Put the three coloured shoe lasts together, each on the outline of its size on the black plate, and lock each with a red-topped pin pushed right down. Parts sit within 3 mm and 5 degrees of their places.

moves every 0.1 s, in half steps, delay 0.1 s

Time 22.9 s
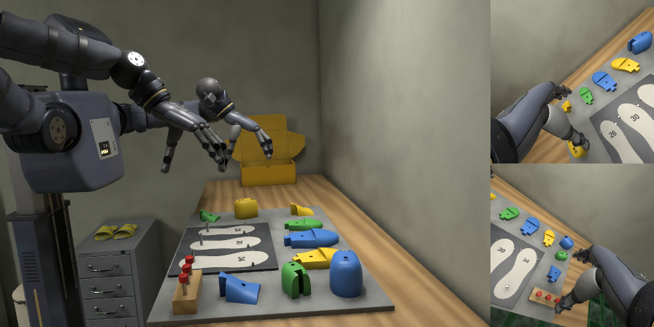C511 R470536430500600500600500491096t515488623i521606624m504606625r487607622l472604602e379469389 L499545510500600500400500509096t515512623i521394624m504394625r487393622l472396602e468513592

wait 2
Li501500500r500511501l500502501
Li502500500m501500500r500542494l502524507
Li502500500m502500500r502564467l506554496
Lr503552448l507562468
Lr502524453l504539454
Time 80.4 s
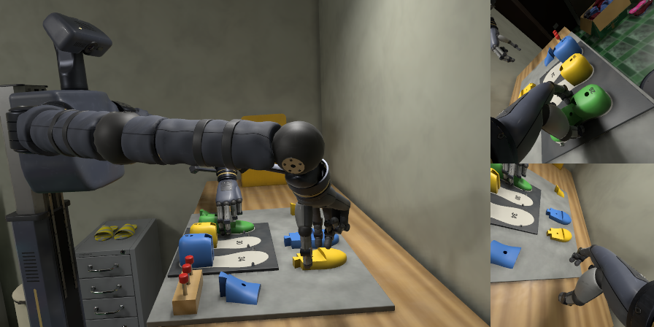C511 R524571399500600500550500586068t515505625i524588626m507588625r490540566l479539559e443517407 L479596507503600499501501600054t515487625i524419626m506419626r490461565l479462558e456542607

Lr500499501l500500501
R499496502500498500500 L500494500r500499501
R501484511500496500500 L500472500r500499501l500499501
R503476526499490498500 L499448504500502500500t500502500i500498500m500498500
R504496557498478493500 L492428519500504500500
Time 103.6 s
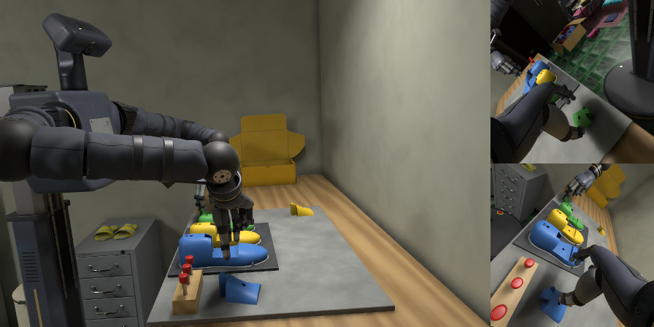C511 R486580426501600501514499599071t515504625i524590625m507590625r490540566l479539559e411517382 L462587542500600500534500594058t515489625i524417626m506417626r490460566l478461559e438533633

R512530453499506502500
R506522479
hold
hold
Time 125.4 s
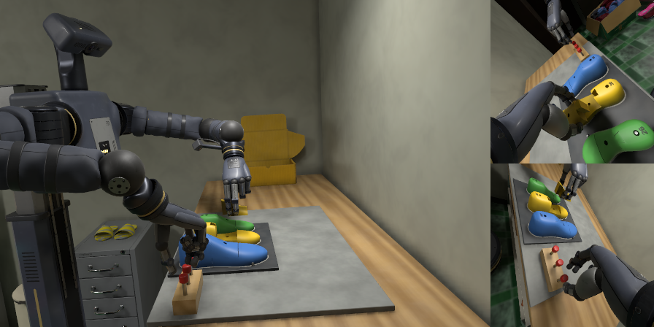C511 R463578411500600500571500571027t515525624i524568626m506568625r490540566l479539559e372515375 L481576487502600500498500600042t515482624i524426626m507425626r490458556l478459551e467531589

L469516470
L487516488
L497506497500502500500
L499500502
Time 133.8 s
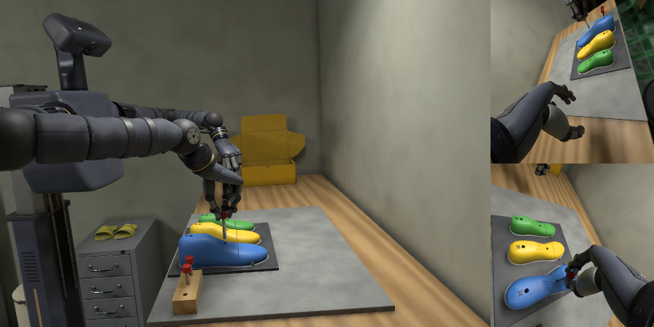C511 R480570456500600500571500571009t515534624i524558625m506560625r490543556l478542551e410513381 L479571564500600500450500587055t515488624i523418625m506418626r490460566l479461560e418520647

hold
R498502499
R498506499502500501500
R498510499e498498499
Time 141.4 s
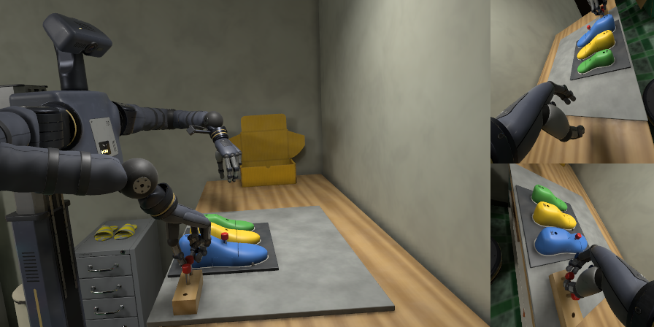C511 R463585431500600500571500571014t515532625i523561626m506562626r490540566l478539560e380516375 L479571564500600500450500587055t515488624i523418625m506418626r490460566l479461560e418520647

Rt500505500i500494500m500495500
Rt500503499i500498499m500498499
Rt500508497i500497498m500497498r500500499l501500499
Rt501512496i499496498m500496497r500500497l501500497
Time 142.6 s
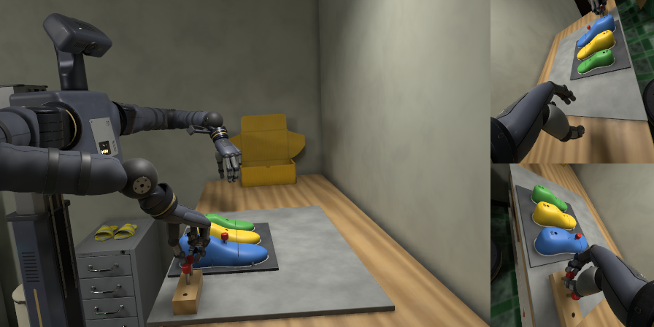C511 R463585431500600500571500571009t515535624i524559625m506560625r490541559l479540553e380516375 L479571564500600500450500587055t515488624i523418625m506418626r490460566l479461560e418520647

R500480500
R500452500
R501424502r500501499l500501499
R502406509
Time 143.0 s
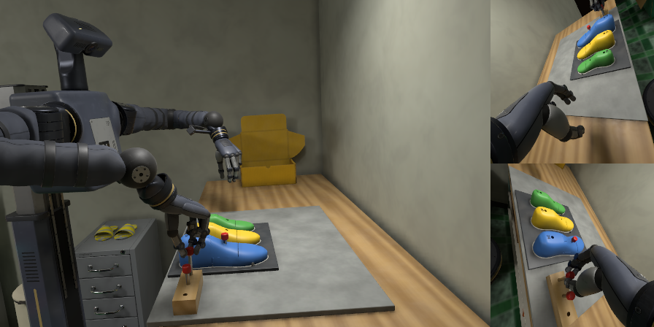C511 R463575431500600500571500571009t515535624i524559625m506560625r490541557l479540552e378515375 L479571564500600500450500587055t515488624i523418625m506418626r490460566l479461560e418520647

R512418537
R522446571i498494498r499501499l500501499
R532472595e589486510 Le500502500
R536490603e603482518
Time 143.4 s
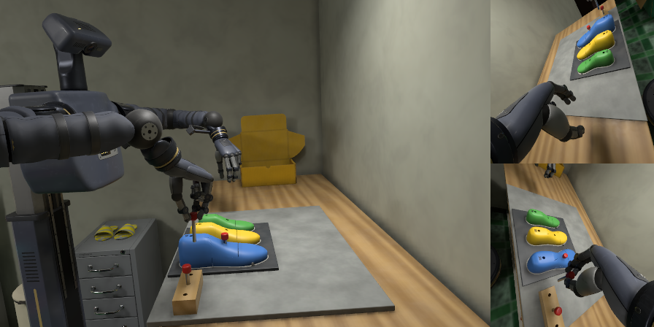C511 R467563444500600500571500571009t515535624i524559625m506560625r490542556l478541551e390513376 L479571564500600500450500587055t515488624i523418625m506418626r490460566l479461560e418520647

R536498605
R531500605
R531498605
R532500603
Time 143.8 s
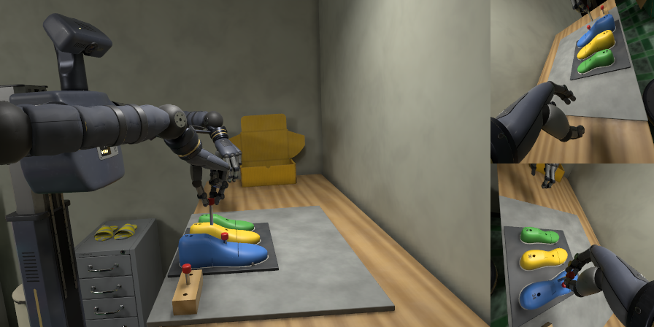C511 R475562467500600500571501571009t515535624i524559625m506560625r490542556l478542551e413510383 L479571564500600500450500587055t515488624i523418625m506418626r490460566l479461560e418521647

R529510590e587492551
R524522574
R514536544
R504546516
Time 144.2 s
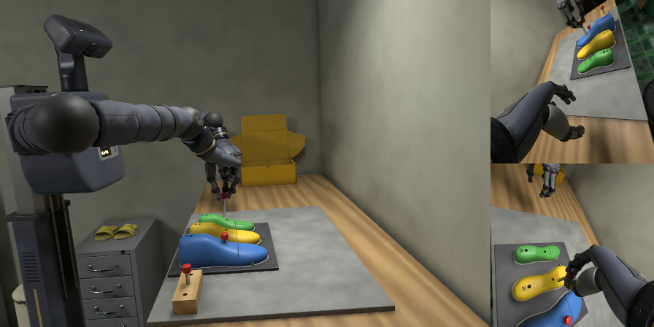C511 R480567483500600499571501571009t515535624i524559625m506560625r490542556l478542551e429511393 L479571564500600500450500587055t515488624i523418625m506418626r490460566l479461560e418521647

R498536499
hold
hold
hold
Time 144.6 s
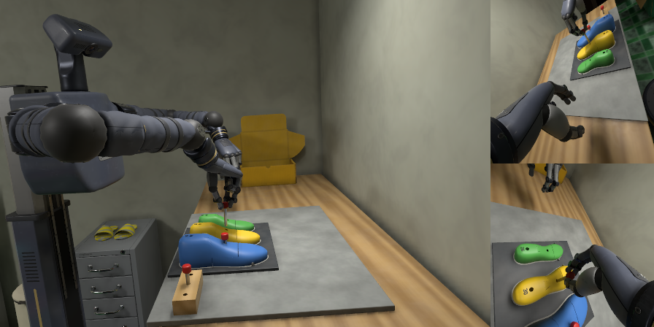C511 R480571483500600500571500571009t515535624i524559625m506560625r490542556l478542551e429513393 L479571564500600500450500587055t515488624i523418625m506418626r490460566l479461560e418521647

R500502500
R501506498502500501500
R499508498
R498510499501500502500
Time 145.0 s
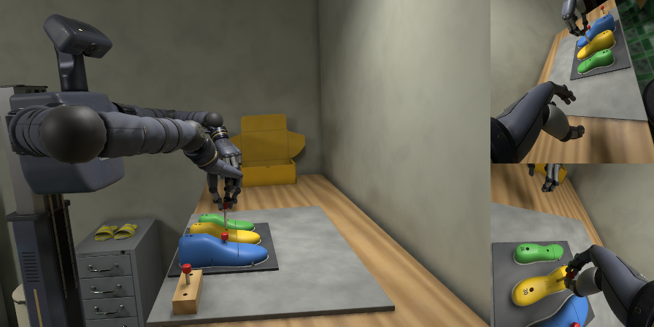C511 R480572483500600501571500571009t515535624i524559625m506560625r490542556l478542551e429514393 L479571564500600500450500587055t515488624i523418625m506418626r490460566l479461560e418521647

R500510500
R500510500
R500510500
R500510500
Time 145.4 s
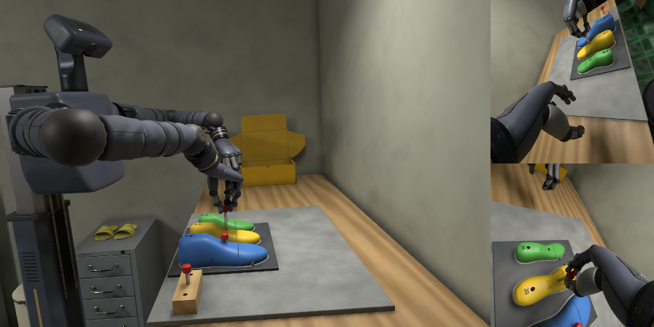C511 R480575483499600501571500571009t515535624i524559625m506560625r490542556l478542551e429515393 L479571564500600500450500587055t515488624i523418625m506418626r490460566l479461560e418521647

R500510500
R500510500
R500510500
R500510500
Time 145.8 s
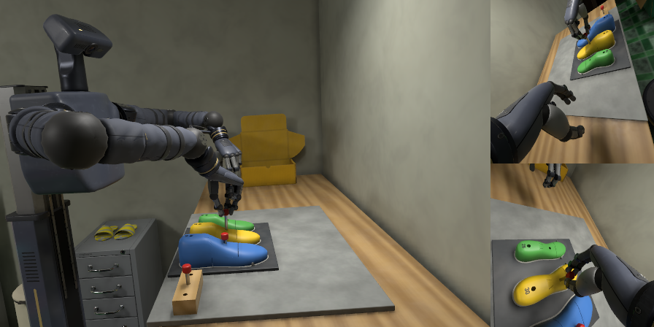C511 R480577483499600501571500571009t515535624i524559625m506560625r490542556l478542551e430516393 L479571564500600500450500587055t515488624i523418625m506418626r490460566l479461560e418521647

R500510500
R500510500t501510497m500493497r500501500
R500510500
R500510500
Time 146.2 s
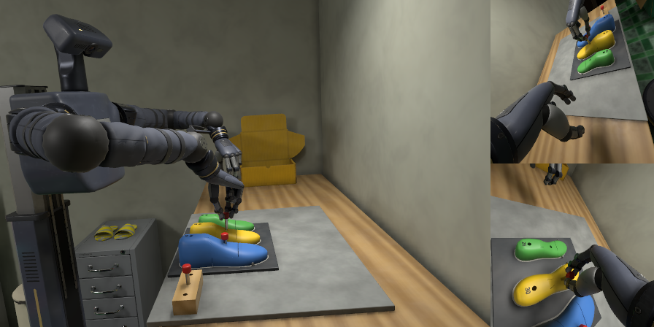C511 R480579483499600501571500571009t515535624i524559625m506560625r490543556l478542551e430517393 L479571564500600500450500587055t515488624i523418625m506418626r490460566l479461560e418521647

R500510500
R500510500
R500510500
R500510500
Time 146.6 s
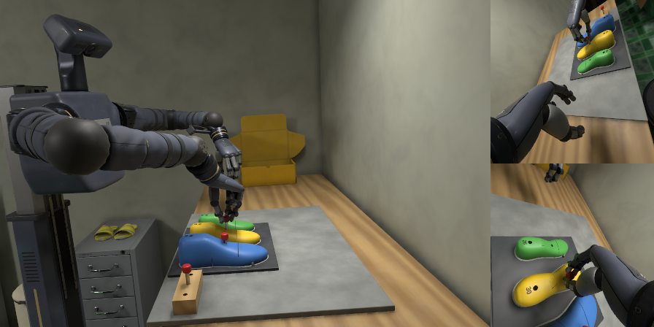C511 R480582483499600501571500571009t515535624i524559625m506559625r490543556l478542551e430519393 L479571564500600500450500587055t515488624i523418625m506418626r490460566l479461560e418521647

R500510500
R500510500
R500508500
R499506498
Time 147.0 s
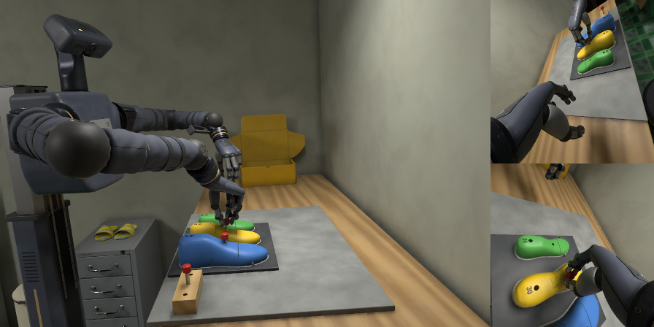C511 R480583483499600501571500571009t515535624i524558625m506559625r490543556l478542551e430520394 L479571564500600500450500587055t515488624i523418625m506418626r490460566l479461560e418521647

R500500500
hold
R500500500
hold
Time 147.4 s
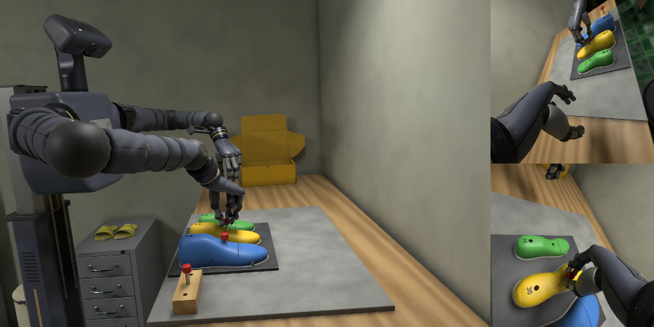C511 R480583483499600501571500571009t515534624i524558625m506559625r490543556l478542551e430520393 L479571564500600500450500587055t515488624i523418625m506418626r490460566l479461560e418521647

hold
hold
Rt500505499i499497499m500497499
R501500498t499500500i500499500m500499500
Rt500499500i500502500m500502500
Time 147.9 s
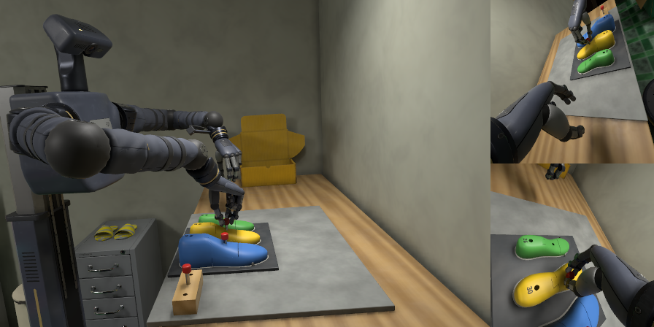C511 R480583483499600501571500571010t515534624i524558625m506559625r490543556l478542551e430520393 L479571564500600500450500587055t515488624i523418625m506418626r490460566l479461560e418521647

Rt500498500i500503500m500503500
Rt500497500i500504500m500504500
Rt500494500i500507500m500506500r500499502l500499501
Rr500500504l501498505
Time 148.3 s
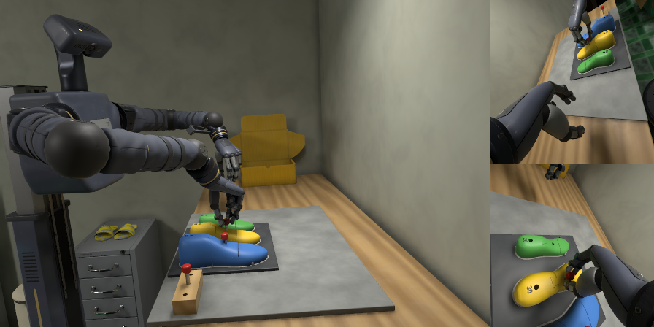C511 R480583483499600501571500571016t515531624i524562625m506563625r490543556l478542551e430520393 L479571564500600500450500587055t515488624i523418625m506418626r490460566l479461560e418521647

Rr500499505l500499504
Rr500497505l501498504
Rr500497504l500499504
Rr500498503l501499504
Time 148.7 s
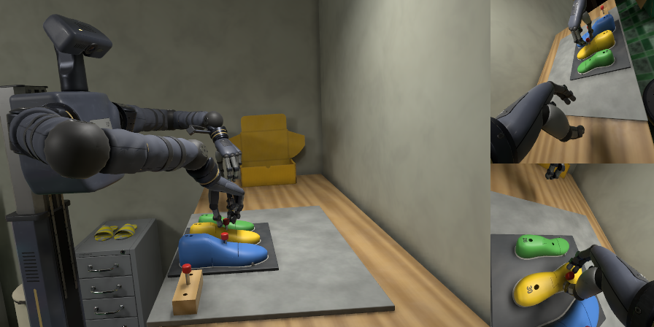C511 R480583483499600501571500571025t515527624i524567625m506567625r490541562l478539555e430520393 L479571564500600500450500587055t515488624i523418625m506418626r490460566l479461560e418521647

Rr500501503l500501503
Rr500500502l501500502
Rr500500502
Rr500500501
R500486500t500499500i500501500m500501500
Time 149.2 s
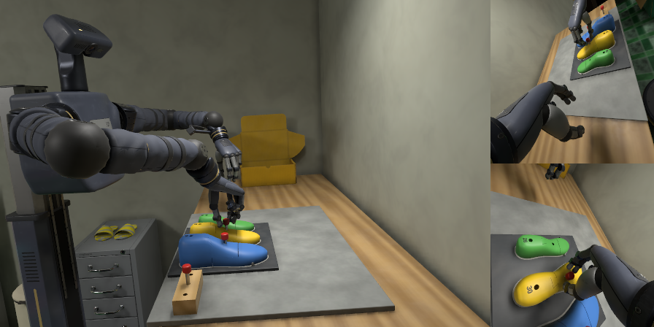C511 R480583483499600501571500571025t515526624i524567625m506567625r490540566l479539560e430520393 L479571564500600500450500587055t515488624i523418625m506418626r490460566l479461560e418521647

R499462498
R492454472m500501500
R480468434
R473484402
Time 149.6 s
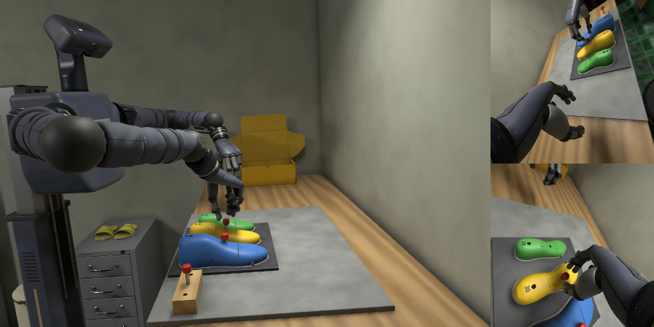C511 R479576479499600501571500571027t515526624i524568625m506568625r490540566l479539560e423516388 L479571564500600500450500587055t515488624i523418625m506418626r490460566l479461560e418521647

R470494391500500500500
R470498391499500498500
R469500393
R471500393
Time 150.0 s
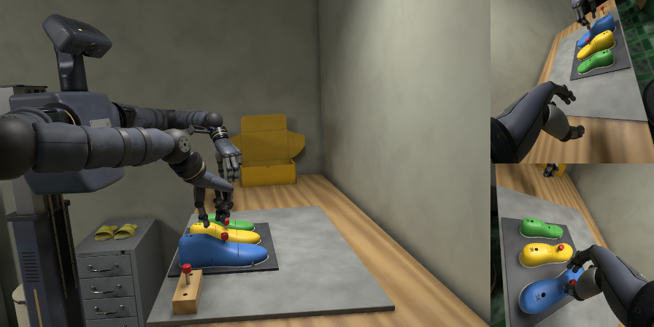C511 R472575455500600501571499571027t515525624i524568625m506568625r490540566l479539560e400516378 L479571564500600500450500587055t515488624i523418625m506418626r490460566l479461560e418521647

R471500393
R470500391
R470498391
R476506412498500499500
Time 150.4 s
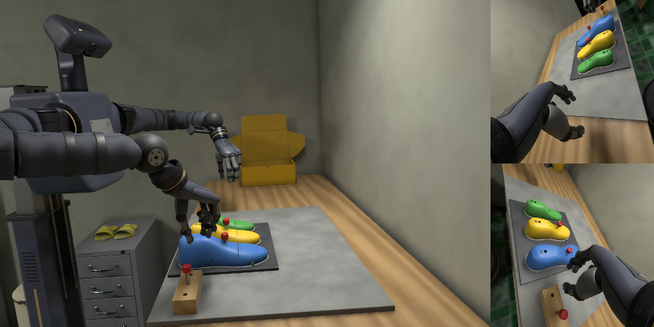C511 R466575432500600501571499570027t515525624i524568625m506568625r490540566l479539560e379515375 L479571564500600500450500587055t515488624i523418625m506418626r490460566l479461560e418521647

R486524443
R492526471
R497514489
hold
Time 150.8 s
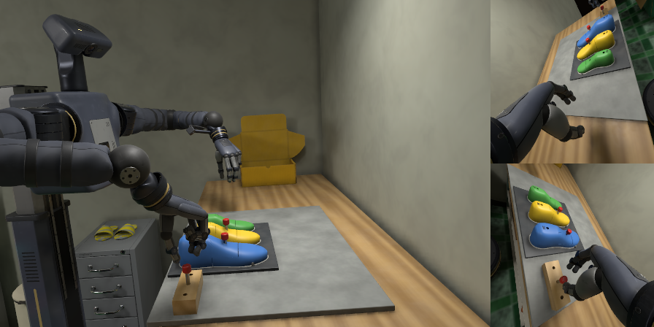C511 R463578421501600500571499570027t515525624i524568625m506568625r490540566l479539560e374515375 L479571564500600500450500587055t515488624i523418625m506418626r490460566l479461560e418521647

hold
hold
R502514501
R502526501
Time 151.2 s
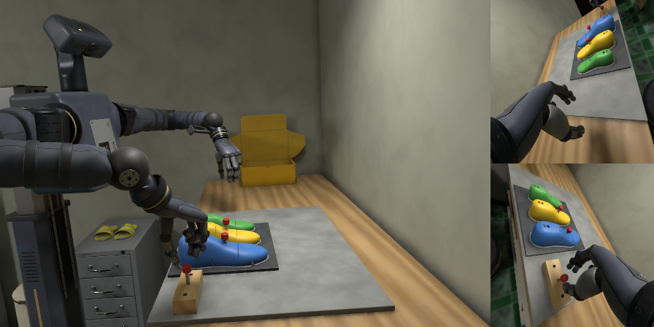C511 R463579421501600500571500570027t515525624i524568625m506568625r490540566l479539560e374515375 L479571564500600500450500587055t515488624i523418625m506418626r490460566l479461560e418521647

R500530500
R500526500
R500516500
hold
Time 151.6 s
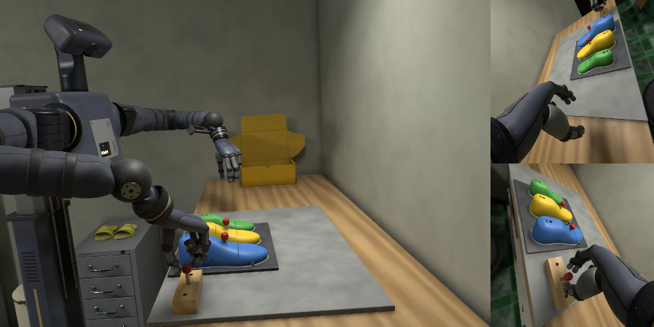C511 R463585421500600500571500570027t515525624i524568625m506568625r490540566l479539560e376516375 L479571564500600500450500587055t515488624i523418625m506418626r490460566l479461560e418521647

hold
Rt500505500i500496500m500496500
Rm500495500
Rt500505500i500496500m500495500
Rt500505500i500495500m500495500
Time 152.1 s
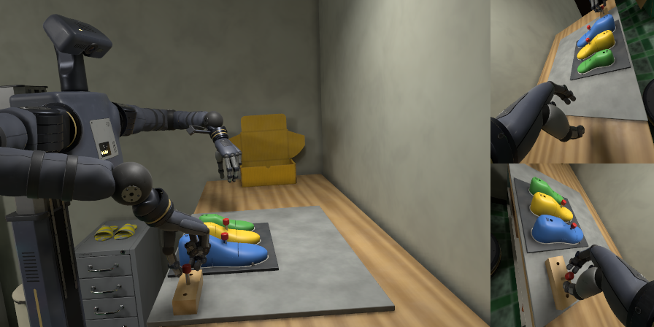C511 R463585421501600500571500570020t515529624i524565625m506564625r490540566l479539560e376516375 L479571564500600500450500587055t515488624i523418625m506418626r490460566l479461560e418521647

Rt500504500m500495500
Rt500504500i500495500m500495500
Rt500505500i500495500m500495500
Rt500500499i500495500m500500499
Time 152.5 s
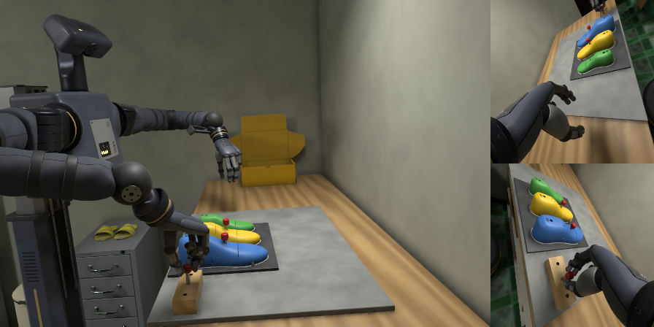C511 R463585421501600500571500570012t515533625i524560626m506559626r490540566l479539560e376516375 L479571564500600500450500587055t515488624i523418625m506418626r490460566l479461560e418521647

Rt500505498i499499499m500498499
Rt501510497i499498499m500497498r500500498l500501498
Rr500500497l501500497
Ri499497499
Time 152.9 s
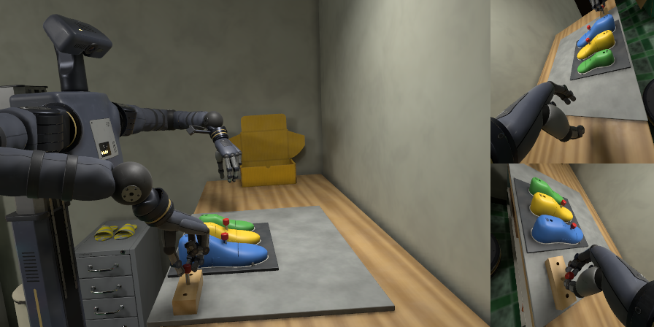C511 R463585421501600500571500570010t515534624i524560626m506559625r490540565l479539559e376516375 L479571564500600500450500587055t515488624i523418625m506418626r490460566l479461560e418521647

Rt501507498i499496498m500496498r500500497l501500497
Ri499495498m500495498r500500497
Rl500500497
Rt500508498r500500497l500500498
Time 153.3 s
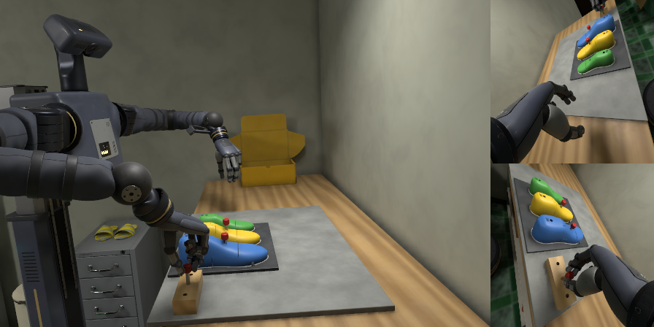C511 R463585421501600500571500570010t515534624i524560625m506559625r490540561l479539555e376516375 L479571564500600500450500587055t515488624i523418625m506418626r490460566l479461560e418521647

Rl500500498
R499496502t500509497r500501497l500501498
R500474500t500510497
R500448500
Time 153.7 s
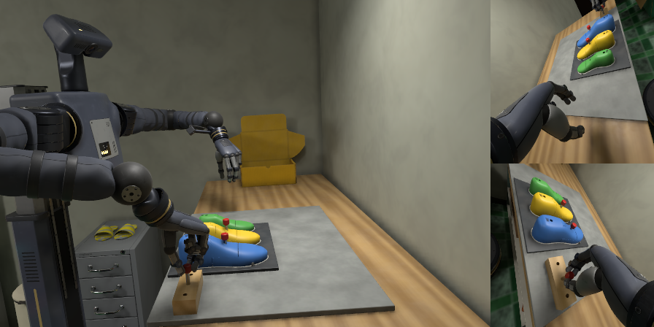C511 R463584421500600500571500570010t515534624i524560625m507559625r490540558l479540553e375516375 L479571564500600500450500587055t515488624i523418625m506418626r490460566l479461560e418521647

R499422504t501510497r500501499l500501499
R500408513
R510422545l500501499
R516450580t501511497i499495499m499495498r499501499l500501499
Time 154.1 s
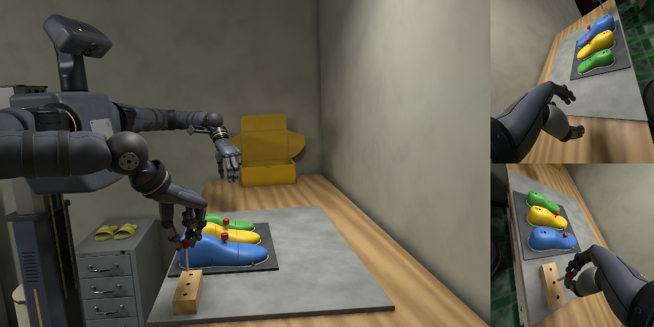C511 R463567423501600500571499570010t515534624i524560625m507559625r490541557l478541552e375515375 L479571564500600500450500587055t515488624i523418625m506418626r490460566l479461560e418521647

R520478600499500502500e570492502 Le502500501
R520494606r499501499e581488508
R520498606i499494498r500501499
R520500608
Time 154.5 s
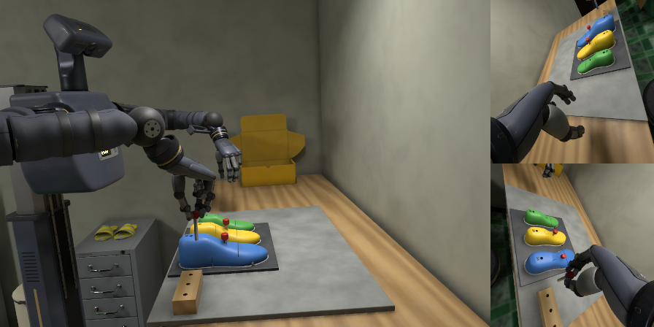C511 R467563444500600499571501570009t515535624i524560626m506559625r490542556l478542551e393513376 L479571564500600500450500587055t515488624i523418625m506418626r490460566l479461560e418521647

R520500608
R520498608
R520498606e601486545
R520498606
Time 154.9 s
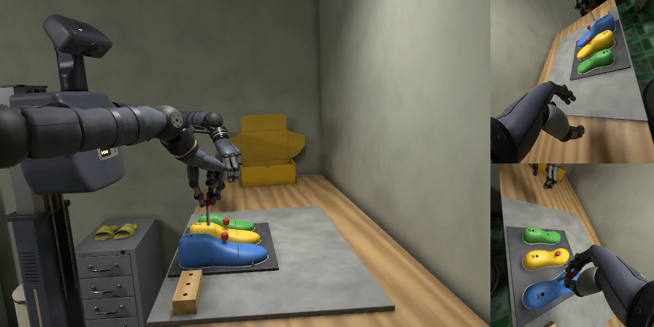C511 R472562468500600499571501571009t515535624i524560625m506559625r490543556l478542551e416511384 L479571564500600500450500587055t515488624i523418625m506418626r490460566l479461560e418521647

R520498606
R520498606
R520500606
R519502604e578496580
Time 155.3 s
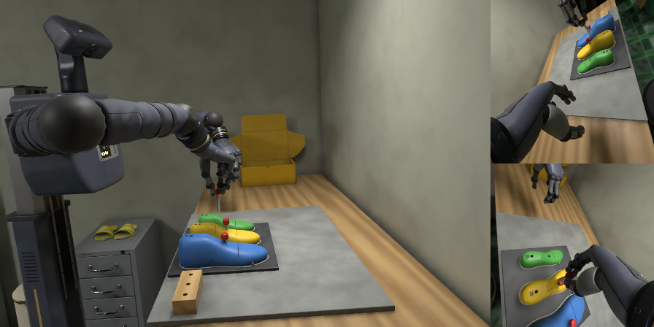C511 R477562491500600499571501570009t515535624i524560625m506559625r490543556l478542551e437510400 L479571564500600500450500587055t515488624i523418625m506418626r490460566l479461560e418522647

R515516584e559504568
R510534557e538516547
R505548526e518528522
R500550506e508530509
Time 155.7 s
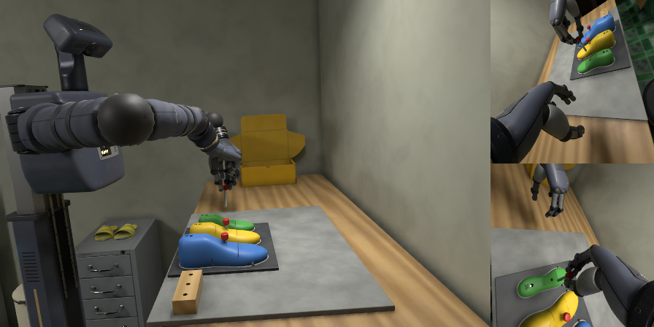C511 R480567507500600499571501570009t515535624i524560625m506559625r490543556l478542551e447512411 L479571564500600500450500587055t515488624i523418625m506418626r490460566l479461560e418521647

R499530498e500518500
R498510499
hold
hold
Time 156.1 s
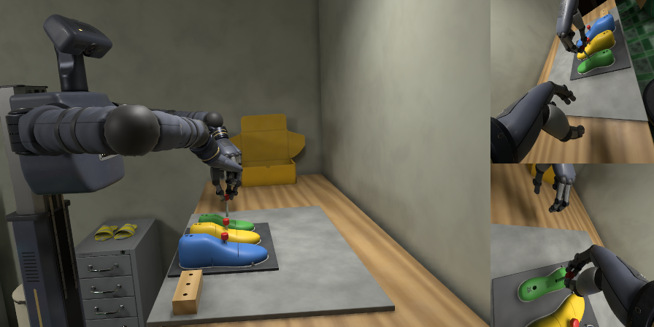C511 R480573507500600500571500570009t515535624i524560625m506559625r490543556l478542551e447515411 L479571564500600500450500587055t515488624i523418625m506418626r490460566l479461560e418521647

R501500498t500510497
R499504498502500499500
R497508497
R499510498502500501500
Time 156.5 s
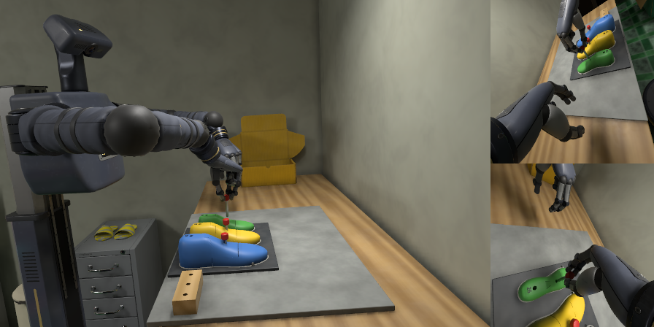C511 R480574507500600501571499570009t515535624i524560625m506559625r490543556l478542551e446516411 L479571564500600500450500587055t515488624i523418625m506418626r490460566l479461560e418521647

R501510498
R500510500
R500510500
R500510500
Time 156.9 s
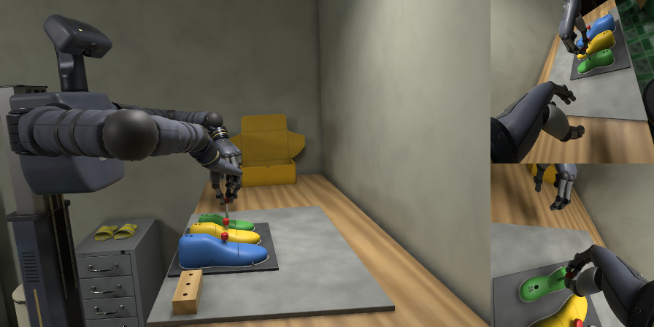C511 R480576507500600501571499570009t515535624i524560625m506559625r490543556l478542551e446517410 L479571564500600500450500587055t515488624i523418625m506418626r490460566l479461560e418521647

R500512500
R500512500
R502510501
R502510501
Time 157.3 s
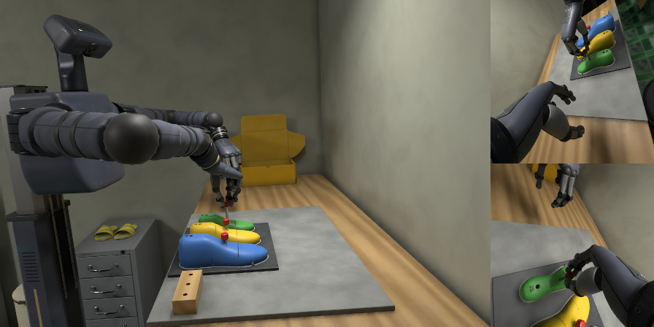C511 R480578507500600501571499570009t515535624i524560625m506559625r490543556l478542551e446519411 L479571564500600500450500587055t515488624i523418625m506418626r490460566l479461560e418521647

R500510500
R498510499
R498510499
R500512500
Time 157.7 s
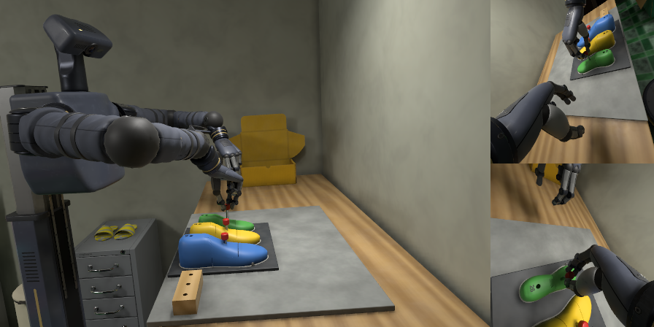C511 R480581507500600501571499570009t515535624i524560625m506559625r490543556l478542551e446520411 L479571564500600500450500587055t515488624i523418625m506418626r490460566l479461560e418521647

R500512500
R500510500
R500508500
R500506500
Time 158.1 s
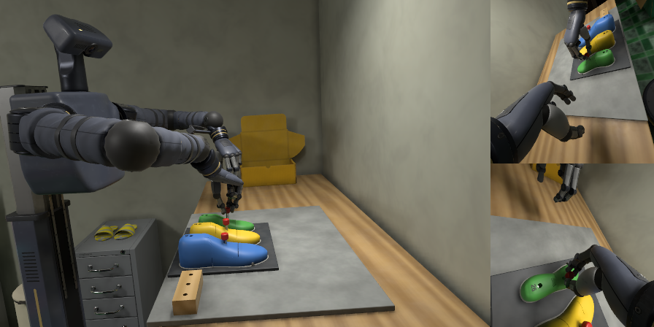C511 R480583507500600501571499570009t515535624i524559625m506559625r490543556l478542551e446522411 L479571564500600500450500587055t515488624i523418625m506418626r490460566l479461560e418521647

hold
R500500500
hold
hold
